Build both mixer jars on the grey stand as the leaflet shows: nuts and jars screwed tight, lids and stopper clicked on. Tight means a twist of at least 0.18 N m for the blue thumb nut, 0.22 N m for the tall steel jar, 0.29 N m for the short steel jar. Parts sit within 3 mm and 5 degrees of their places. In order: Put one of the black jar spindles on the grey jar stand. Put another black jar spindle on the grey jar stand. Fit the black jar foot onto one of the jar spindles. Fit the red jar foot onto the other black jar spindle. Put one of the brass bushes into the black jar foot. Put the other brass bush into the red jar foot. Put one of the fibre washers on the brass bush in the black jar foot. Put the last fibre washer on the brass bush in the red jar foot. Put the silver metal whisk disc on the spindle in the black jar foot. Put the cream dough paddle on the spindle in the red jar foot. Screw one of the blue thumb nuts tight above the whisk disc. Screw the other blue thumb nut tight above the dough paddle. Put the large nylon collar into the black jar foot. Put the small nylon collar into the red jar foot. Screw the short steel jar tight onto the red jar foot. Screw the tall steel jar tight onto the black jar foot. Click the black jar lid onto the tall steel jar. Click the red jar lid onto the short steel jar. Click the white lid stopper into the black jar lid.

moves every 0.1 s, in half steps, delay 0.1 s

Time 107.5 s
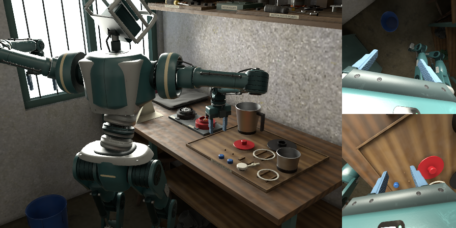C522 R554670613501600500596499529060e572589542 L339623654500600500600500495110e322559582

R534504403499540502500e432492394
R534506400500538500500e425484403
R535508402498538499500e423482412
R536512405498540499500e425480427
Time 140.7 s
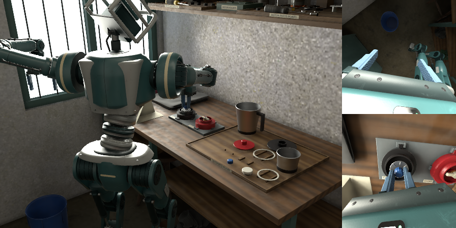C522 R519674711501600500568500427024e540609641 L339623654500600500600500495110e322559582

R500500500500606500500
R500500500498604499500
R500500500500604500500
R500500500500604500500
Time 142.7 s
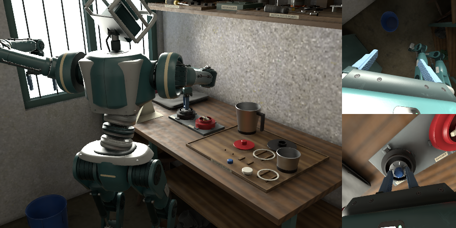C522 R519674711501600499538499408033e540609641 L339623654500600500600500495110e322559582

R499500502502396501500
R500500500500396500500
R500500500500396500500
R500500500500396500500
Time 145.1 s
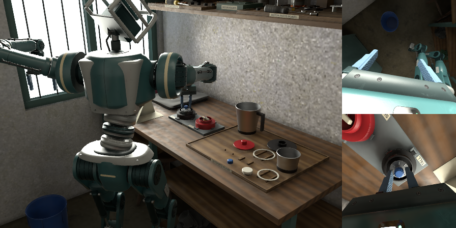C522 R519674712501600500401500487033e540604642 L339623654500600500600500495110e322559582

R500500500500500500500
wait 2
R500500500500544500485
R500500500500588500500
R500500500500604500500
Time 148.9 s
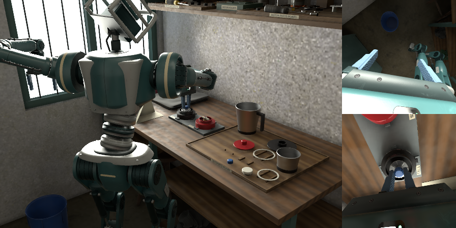C522 R519675711500600500416500445024e539612640 L339623654500600500600500495110e322559582

R500500500500414500509
R502500501500396500500
R502500501500396500500
R500500500500396500500
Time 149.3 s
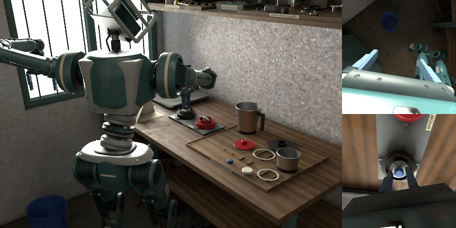C522 R519675711500600499462500407033e539611640 L339623654500600500600500495110e322559582

R498500499500396500500
R500500500500396500500
R500500500502396501500
R500500500502394501500
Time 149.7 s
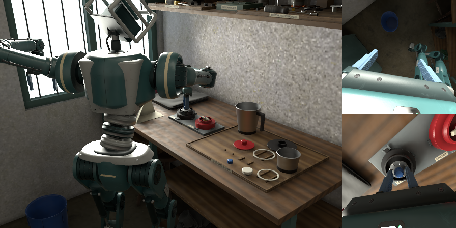C522 R519675711501600499538499407033e540609641 L339623654500600500600500495110e322559582

R500500500500396500500
R500500500500396500500
R499500502502396501500
R500500500502396501500
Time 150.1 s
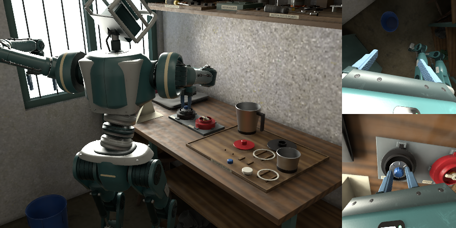C522 R519675711500600499592499461033e540608641 L339623654500600500600500495110e322559582

R500500500500396500500
R500500500500394500500
R500500500500396500500
R500500500500396500500
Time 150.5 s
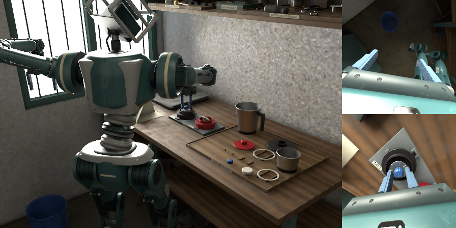C522 R519675711500600499593500537033e540607641 L339623654500600500600500495110e322559582

R500500500502396501500
R500500500502396501500
R500500500500396500500
R500500500500396500500
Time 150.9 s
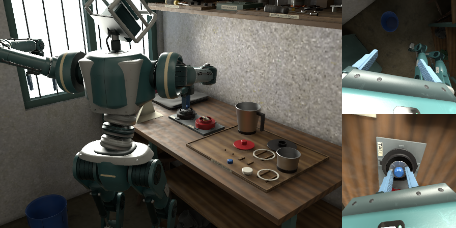C522 R519675711500600500540500592033e540606641 L339623654500600500600500495110e322559582

R500500500500396500500
R500500500500396500500
R500500500500396500500
R500500500500396500500
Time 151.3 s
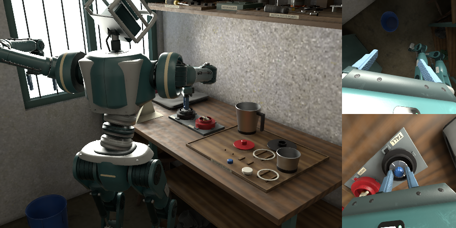C522 R519675711501600500464500593033e540605641 L339623654500600500600500495110e322559582

R500500500500396500500
R500500500499396502500
R500500500499394502500
R500500500500396500500
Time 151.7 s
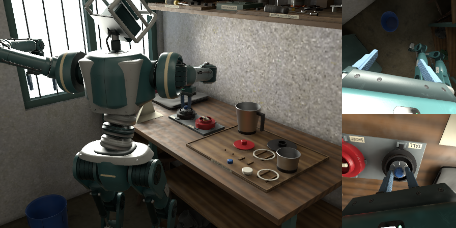C522 R519675711500600499409501541033e540605642 L339623654500600500600500495110e322559582

R500500500502404501500
R500500500500438500500
hold
hold
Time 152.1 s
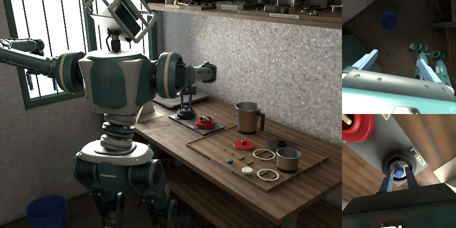C522 R519675711501600499401501486033e540604642 L339623654500600500600500495110e322559582

hold
R500500500500544500485
R500500500500586500500
R500500500500604500500
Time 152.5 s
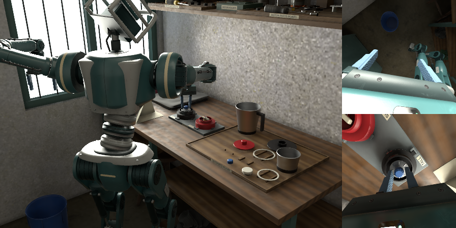C522 R519675712501600499400501508025e540605642 L339623654500600500600500495110e322559582

R500500500500604500500
R500500500500604500500
R500500500500604500500
R500500500500606500500
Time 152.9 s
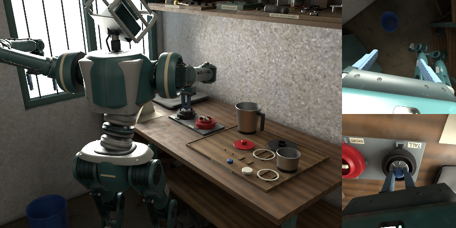C522 R519675711500600499434501575024e540605642 L339623654500600500600500495110e322559582

R500500500500606500500
R500500500500604500500
R500500500500604500500
R500500500498604499500
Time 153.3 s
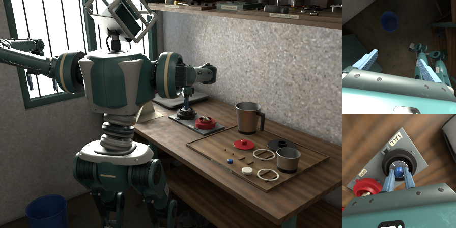C522 R519675711500600500506500600024e540606641 L339623654500600500600500495110e322559582

R500500500498604499500
R500500500501604498500
R500500500501604498500
R500500500500604500500
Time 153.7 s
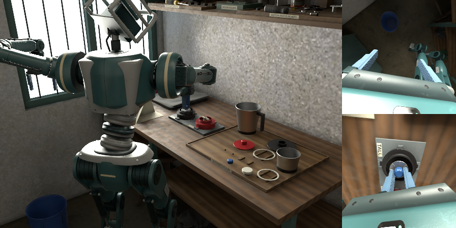C522 R519675711501600500574500567024e540607641 L339623654500600500600500495110e322559582

R500500500498606499500
R500500500498604499500
R500500500500604500500
R500500500500604500500
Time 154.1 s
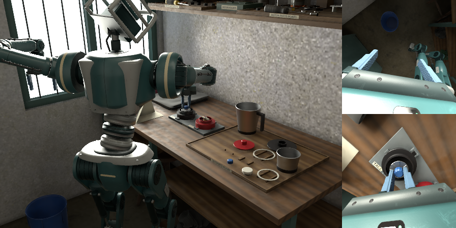C522 R519675711501600499600499495024e540608641 L339623654500600500600500495110e322559582

R500500500500604500500
R500500500498606499500
R500500500498604499500
R500500500500604500500
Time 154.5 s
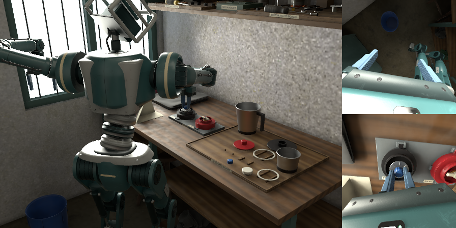C522 R519675712501600499567499426024e539608641 L339623654500600500600500495110e322559582

R500500500500604500500
R500500500500604500500
R500500500498604499500
R500500500500606500500
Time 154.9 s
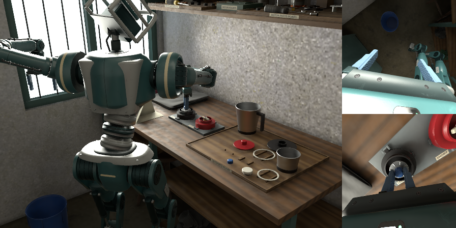C522 R519675711501600500497500400024e539610641 L339623654500600500600500495110e322559582

R500500500500606500500
R500500500500604500500
R500500500500596500500
R500500500500560500500
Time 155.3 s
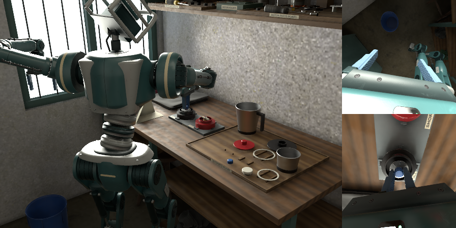C522 R519675711501600500427500431024e539611640 L339623654500600500600500495110e322559582

R500500500500522500500
hold
hold
R500498500500458500510
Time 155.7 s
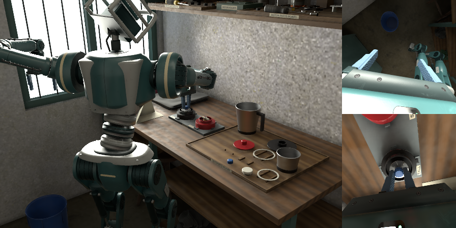C522 R519675711501600500416500445024e539611640 L339623654500600500600500495110e322559582

R500498500500414500509
R500500500500396500500
R500500500500396500500
R500500500500396500500
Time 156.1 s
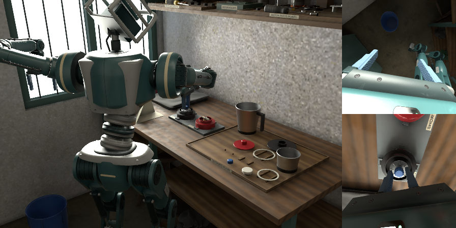C522 R519675711501600500462500407033e539610641 L339623654500600500600500495110e322559582

R501500498500396500500
R500500500500396500500
R500500500500396500500
R500500500499396502500
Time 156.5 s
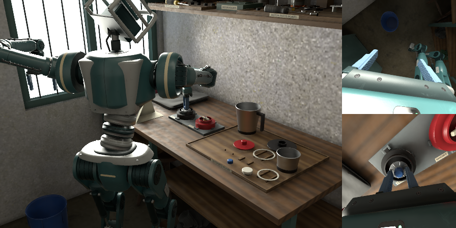C522 R519675711501600500538499407033e540609641 L339623654500600500600500495110e322559582

R500500500499396502500
R500500500502396501500
R500500500502396501500
R500500500500396500500
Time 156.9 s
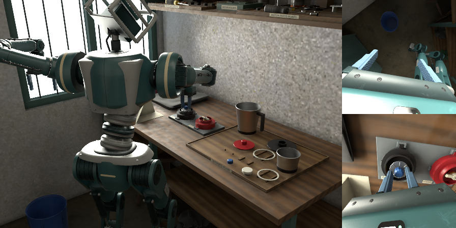C522 R519675711501600500592499461033e540608641 L339623654500600500600500495110e322559582

R499500502500396500500
R500500500500394500500
R500500500502396501500
R500500500502396501500
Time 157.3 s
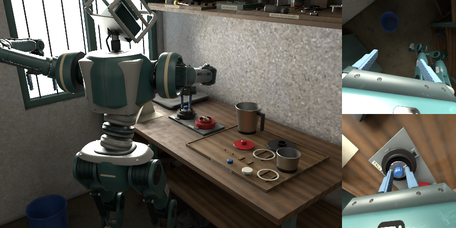C522 R519675711501600499593499537033e540607641 L339623654500600500600500495110e322559582

R500500500500396500500
R500500500500396500500
R500500500500396500500
R500500500500396500500
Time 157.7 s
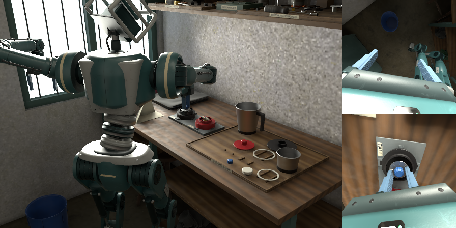C522 R519675711501600500549500587033e540606641 L339623654500600500600500495110e322559582

R500500500500396500500
R500500500499396502500
R500500500499394502500
R500500500500396500500
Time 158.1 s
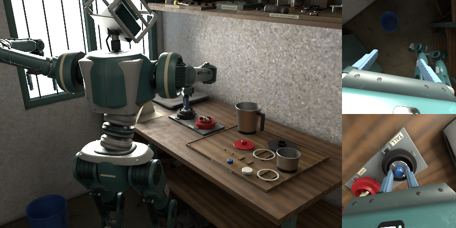C522 R519675711500600499464501593033e540605642 L339623654500600500600500495110e322559582

R500500500502396501500
R500500500502396501500
R500500500500396500500
R500500500500396500500
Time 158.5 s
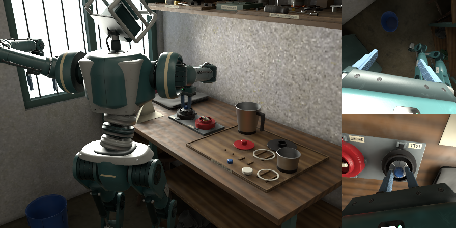C522 R519675711500600500409500542033e540604642 L339623654500600500600500495110e322559582

R500500500500402500500
R500500500500438500500
R500500500500478500500
hold
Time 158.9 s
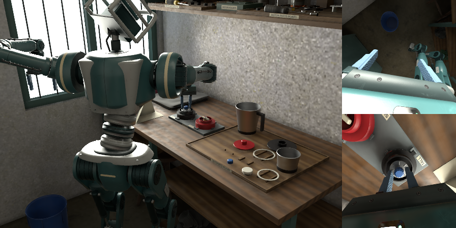C522 R519675712500600500401500486033e540604642 L339623654500600500600500495110e322559582

hold
R500500500500542500481
R500500500500586500500
R500500500498602499500
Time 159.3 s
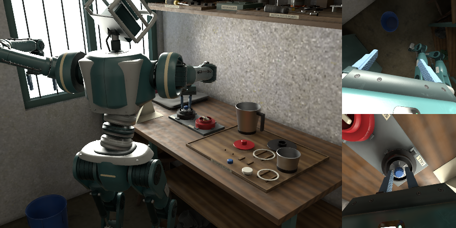C522 R519675712500600500400500507025e540604642 L339623654500600500600500495110e322559582

R500500500498602499500
R500500500500604500500
R501500498500604500500
R500500500500604500500
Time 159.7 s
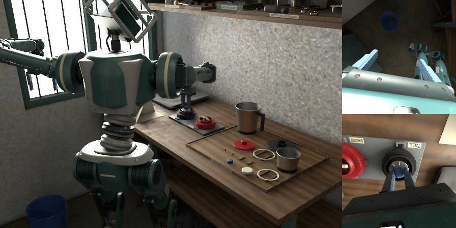C522 R519675712501600500434501575023e540605642 L339623654500600500600500495110e322559582

R500500500500602500500
R500500500500602500500
R500500500500604500500
R500500500498604499500
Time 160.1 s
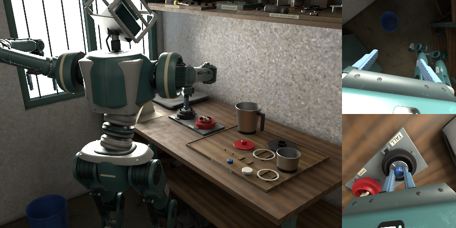C522 R519675712500600500504500600023e540606641 L339623654500600500600500495110e322559582

R500500500498602499500
R500500500500604500500
R500500500500604500500
R500500500500602500500
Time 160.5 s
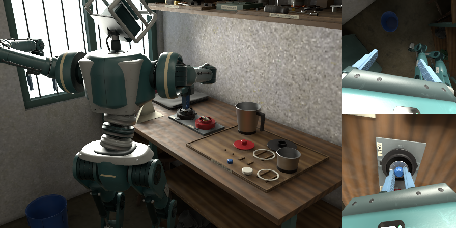C522 R519675712500600500573500569023e540606641 L339623654500600500600500495110e322559582

R500500500500602500500
R500500500500604500500
R500500500500604500500
R500500500498604499500
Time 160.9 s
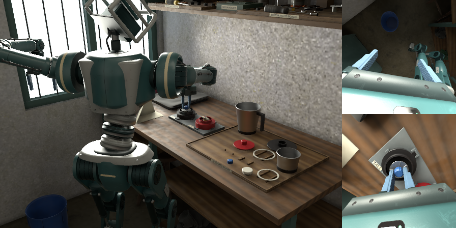C522 R519675711500600500600500499023e540607641 L339623654500600500600500495110e322559582

R500500500498604499500
R500500500500604500500
R500500500500604500500
R500500500500606500500
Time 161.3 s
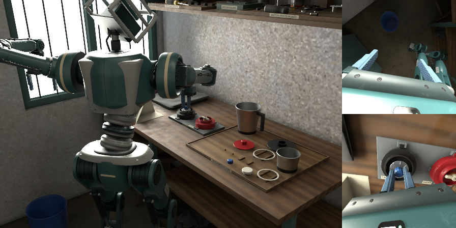C522 R519675711500600500572500430024e540608641 L339623654500600500600500495110e322559582

R500500500498600499500e496512499
R500500500498564499500
R500500500500526500500
hold
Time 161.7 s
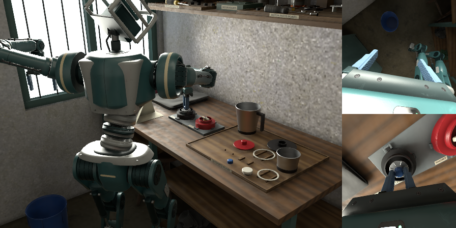C522 R519675711501600499524499403025e540610641 L339623654500600500600500495110e322559582

R500500500500504500500
R500500500500504500510
hold
hold
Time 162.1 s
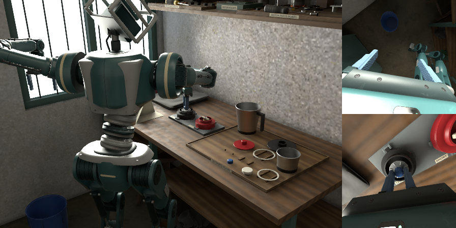C522 R519675711501600500523499403030e540610641 L339623654500600500600500495110e322559582

hold
hold
hold
R500488500
R503476497500498500506
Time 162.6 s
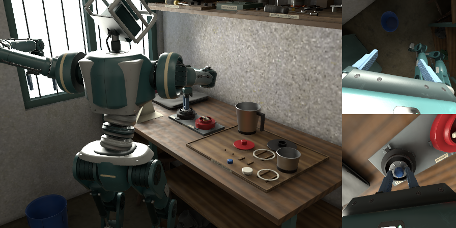C522 R519674711500600500522499403034e540609640 L339623654500600500600500495110e322559582

R512468473500484500500
R522468443500470500500
R532482418500462500500
R537500403500458500500
